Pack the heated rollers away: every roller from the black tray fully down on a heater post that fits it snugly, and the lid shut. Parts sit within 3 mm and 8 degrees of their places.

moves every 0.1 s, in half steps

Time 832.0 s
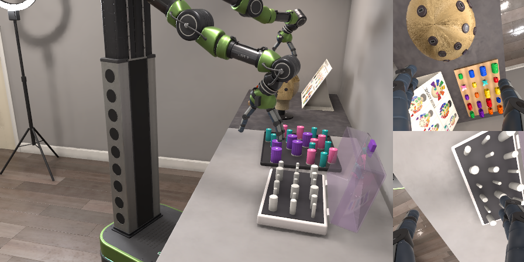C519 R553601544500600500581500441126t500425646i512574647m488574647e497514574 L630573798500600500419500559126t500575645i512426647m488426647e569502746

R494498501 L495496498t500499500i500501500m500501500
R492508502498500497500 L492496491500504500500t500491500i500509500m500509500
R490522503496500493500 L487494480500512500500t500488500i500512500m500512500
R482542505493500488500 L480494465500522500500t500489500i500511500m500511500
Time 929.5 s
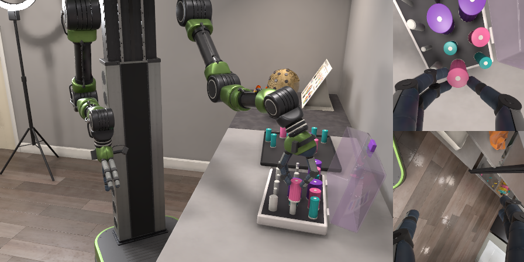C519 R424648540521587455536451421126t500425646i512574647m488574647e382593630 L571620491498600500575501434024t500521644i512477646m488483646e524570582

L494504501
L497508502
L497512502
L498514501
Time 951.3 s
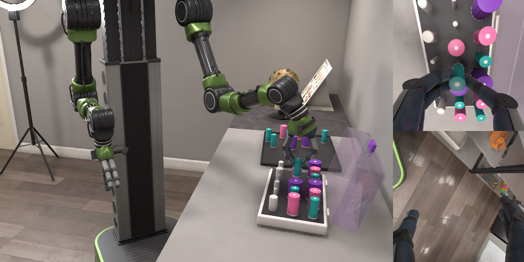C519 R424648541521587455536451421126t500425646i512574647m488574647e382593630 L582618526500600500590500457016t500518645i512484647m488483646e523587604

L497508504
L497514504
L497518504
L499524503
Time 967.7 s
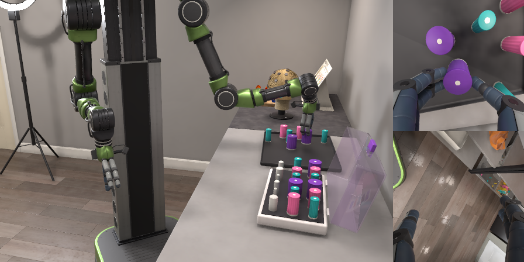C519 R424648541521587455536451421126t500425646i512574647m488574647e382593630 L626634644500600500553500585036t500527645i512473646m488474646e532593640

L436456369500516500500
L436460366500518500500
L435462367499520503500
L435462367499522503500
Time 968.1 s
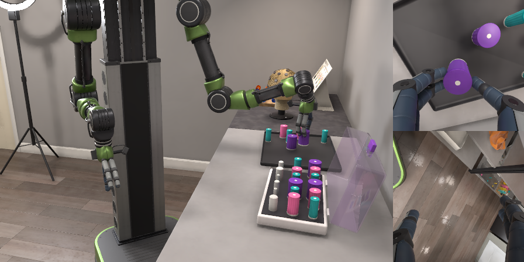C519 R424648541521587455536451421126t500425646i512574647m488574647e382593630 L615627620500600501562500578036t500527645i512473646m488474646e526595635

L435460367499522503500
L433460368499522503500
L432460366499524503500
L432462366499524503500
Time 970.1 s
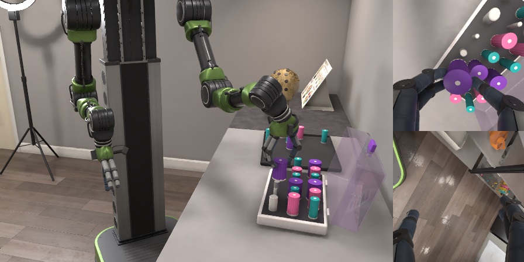C519 R424648541521587455536451421126t500425646i512574647m488574647e382593630 L565614514499600502597500526036t500527645i512473646m488474646e519577587

L446520383495518498500
L462522416495514498500
L478520453496510497500
L491512480497506499500
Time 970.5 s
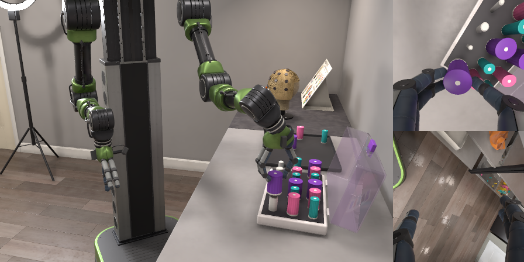C519 R424649540521587455536451421126t500425646i512574647m488574647e382593630 L557618497500600501599500517036t500527645i512473646m488474646e516569577

hold
hold
hold
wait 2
L502498503
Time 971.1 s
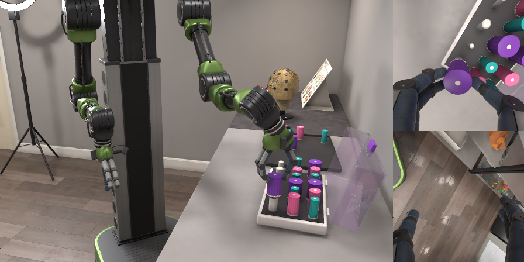C519 R424649540521587455536451421126t500425646i512574647m488574647e382593630 L557618497500600500599500516036t500527645i512473646m488474646e516569577

L503498505
hold
hold
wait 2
L498504501
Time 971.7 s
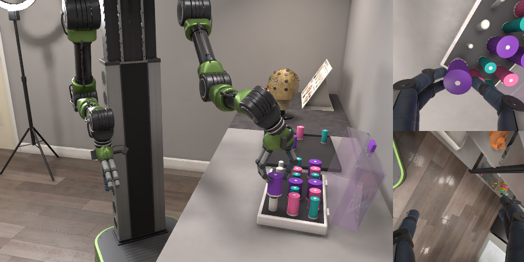C519 R424649540521587455536451421126t500425646i512574647m488574647e382593630 L558618497500600500599500516036t500527645i512473646m488474646e516569577

L498510501
L498516501
L499518503
L499524503
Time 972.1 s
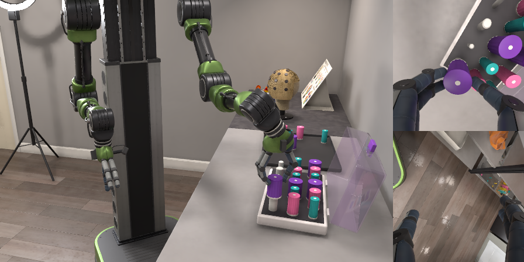C519 R424649540521587455536451421126t500425646i512574647m488574647e382593630 L557620497500600500599500516036t500527645i512473646m488474646e516569577

L499532503501500502500
L501544502
L501552502
L501550502
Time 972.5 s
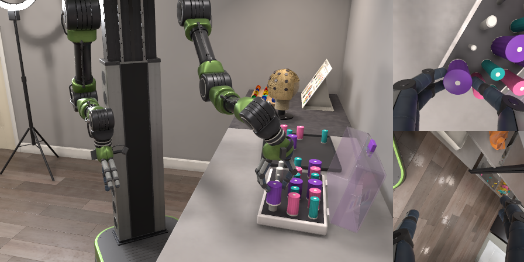C519 R424648541521587455536451421126t500425646i512574647m488574647e382593630 L558627497499600501599501516036t500527645i512473646m488474646e517568577

L498540501
L498524501
hold
hold
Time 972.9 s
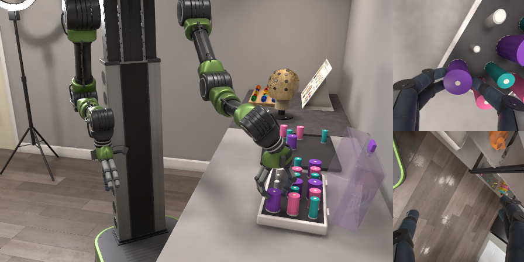C519 R424648541521587455536451421126t500425646i512574647m488574647e382593630 L557632497499600501599501516036t500527645i512474646m488474646e517568576

L499502503
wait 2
L499502503501500502500t500494499i500506499m500505499
L499500503t500501500i500501500m500501500
L499496503t500501500i500498500m500498500
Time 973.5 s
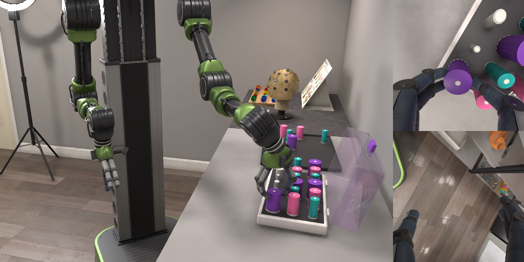C519 R424649541521587455536451421126t500425646i512574647m488574647e382593630 L557632497499600501599501516037t500528645i512473646m488474646e517568576

L499490503t500502500i500497500m500497500
L499476503t500502500i500497500m500497500
L501462506
L506454531498498501500m500498500
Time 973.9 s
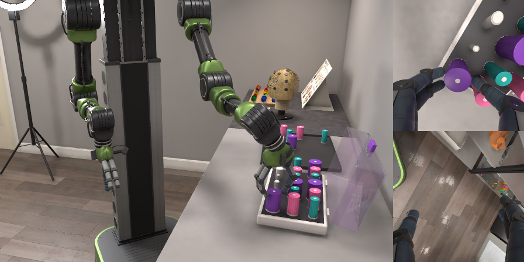C519 R424649540521587455536451421126t500425646i512574647m488574647e382593630 L557630497499600501599501516042t500530645i512470647m488471646e517568577

L512456562498496501500t500501500i500499500
L522466597498494501500t500501500
L532478622498492501500t500501500
L539488639501492502500
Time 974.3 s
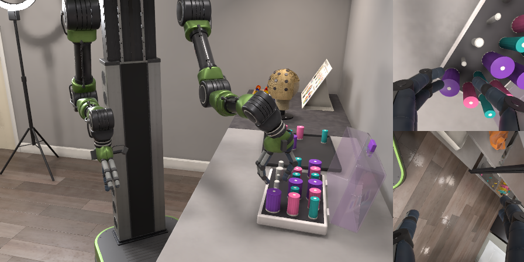C519 R424649540521587455536451421126t500425646i512574647m488574647e382593630 L560623509498600499598502518045t500531645i512469647m488470646e517578587

L544496645501492502500
L546500648501492502500
L550504646501492502500
L550504646503492501500
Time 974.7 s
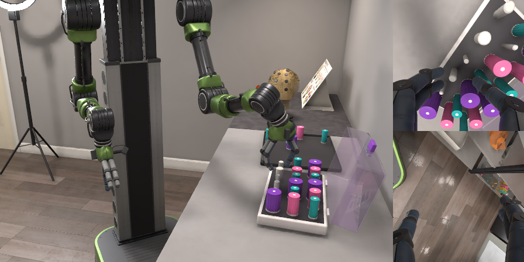C519 R424648541521587455536451421126t500425646i512574647m488574647e382593630 L568623531497600499597503522045t500532645i512469647m488469646e516588604

L550506646503492501500
L550506646503492501500
L549506645503492501500
L549506645503490501500
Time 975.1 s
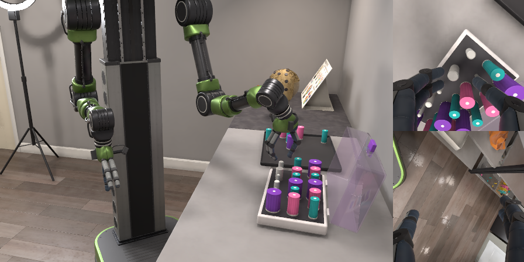C519 R424648541521587455536451421126t500425646i512574647m488574647e382593630 L576624554496600500596504527045t500532645i512469647m488469646e515594618

L549506645502490499500
L549506645502490499500
L547506646502492499500
L547506646502492499500
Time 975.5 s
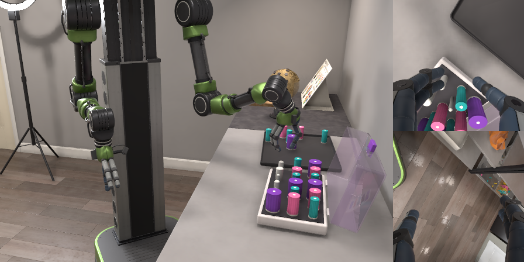C519 R424648541521587455536451421126t500425646i512574647m488574647e382593630 L584625577496600500595504532045t500532645i512469647m488469646e512597629

L547506646502492499500
L547506646502492499500
L545506647501492497500
L544506648501490497500
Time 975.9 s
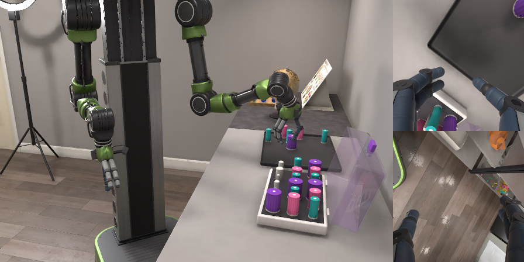C519 R424648541521587455536451421126t500425646i512574647m488574647e382593630 L592627600496600500593504536045t500532645i512469647m488469646e509599637

L544506648503490496500
L543508646503490496500
L543508646503492496500
L543508646501492497500
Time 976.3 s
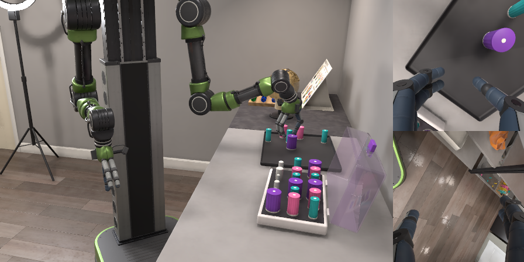C519 R424648541521587455536451421126t500425646i512574647m488574647e382593630 L599628623498600500591502541045t500532645i512469647m488469646e507599641

L544510648501492497500
L544510648501490497500
L543512646501490497500
L539514636501492497500
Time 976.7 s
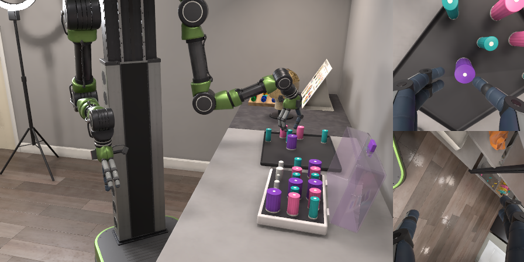C519 R424648541521587455536451421126t500425646i512574647m488574647e382593630 L606629644498600500590502544045t500532645i512469647m488469646e510599644

L535516620503492496500
L523518586
L513516552501496497500
L504512523
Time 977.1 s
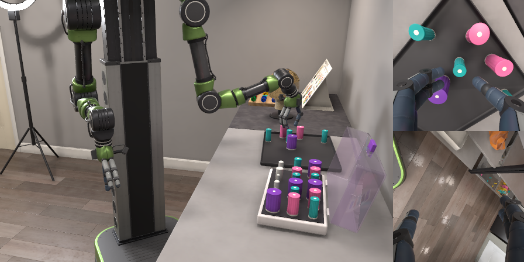C519 R424648541521587455536450421126t500425646i512574647m488574647e382593630 L612633662499600500588501548045t500532645i512469647m488469646e513598646

hold
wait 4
L497498499
hold
hold
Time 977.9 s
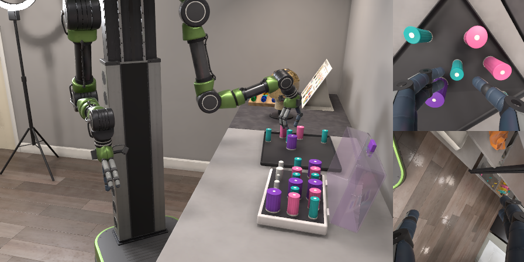C519 R424648541521587455536451421126t500425646i512574647m488574647e382593630 L612634663500600500588500548045t500532645i512469647m488469646e513598646

L497512499t500496500i500505500m500505500
L497526499
L496538500t500496500i500505500
L497538499t500496500i500504500m500504500
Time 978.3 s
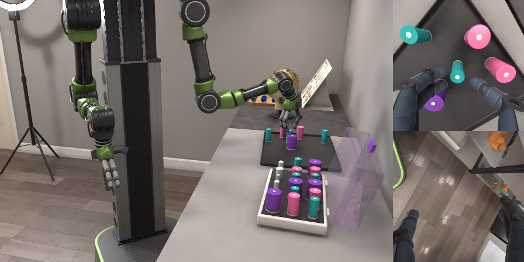C519 R424648541521587455536451421126t500425646i512574647m488574647e382593630 L612637663500600500588500548037t500528645i512474646m488474646e512598646

L497528499i500502500m500502500
Li500502500m500502500
Lt500497500i500503500m500502500
Lt500493498i500507499m500506499
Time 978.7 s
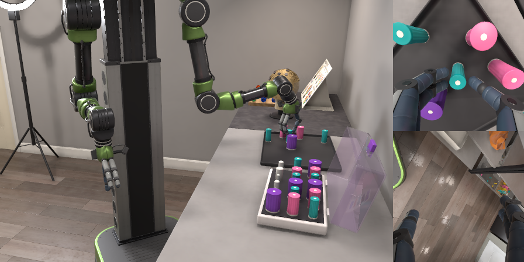C519 R424648541521587455536451421126t500425646i512574647m488574647e382593630 L611641663500600500587500548031t500525645i512477646m488476646e512599646

Lt500498500i500502500m500501500
L498498501t500502501i500498501m500499501
Lt500498502i500504501m500503501
L498500501t500497501
Lt500495500i500506500m500506500
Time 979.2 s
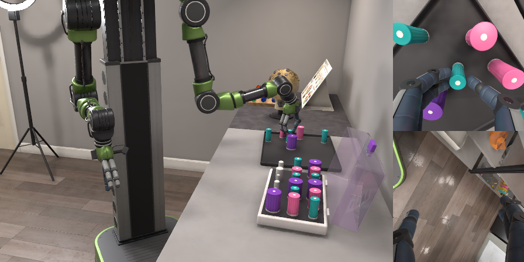C519 R424648541521587455536451421126t500425646i512574647m488574647e382593630 L611641663500600500588500548025t500522646i512480647m488479647e511599646

L498502501t500494500i500506500m500506500
Lt500499500i500501500m500506500
L498500501t500497499i500503499m500502499
L498486501t500492497i500507497m500505498
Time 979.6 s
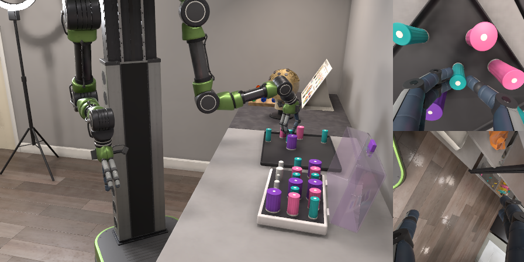C519 R424648541521587455536450421126t500425646i512574647m488574647e382593630 L611641663500600500588500548019t500520646i512483648m488484647e511599646

L498464501t500487495i500510496m500508496
L498436492502504499500t500490496i500508497m500507497
L492416477502508499500i500508497
L485406453502514499500
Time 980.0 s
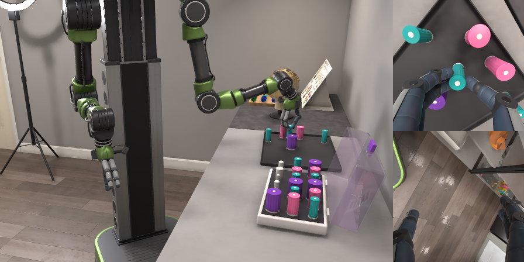C519 R424648541521587455536451421126t500425646i512574647m488574647e382593630 L611633662500600500588499547017t500518645i512484647m488484647e512598646

L479404429501518502500
L474414404501522502500t500490496i500510496m500508497
L471426383501524502500t500489496m500509497
L470444368498526501500t500487496i500511496m500510497
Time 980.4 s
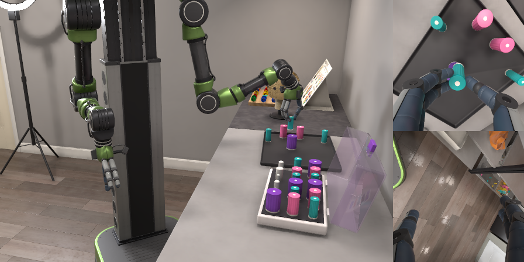C519 R424648541521587455536450421126t500425646i512574647m488574647e382593630 L608619649500600502593499537017t500518645i512484647m488484646e513598644

L469456359498526501500
L471466354498528501500t500488495
L473472353498528501500m500510496
L472478351497530502500
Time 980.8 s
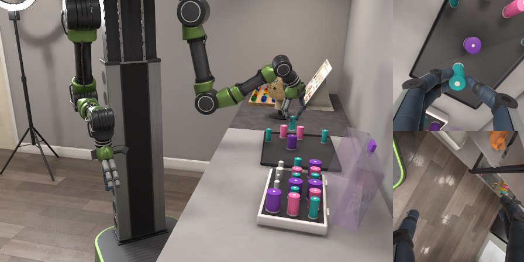C519 R424648541521587455536451421126t500425646i512574647m488574647e382593630 L603613626500600502597499523016t500517645i512484647m488484647e513598640

L472482351497530502500
L472484351497530502500
L472486351498528501500
L472488351498528501500
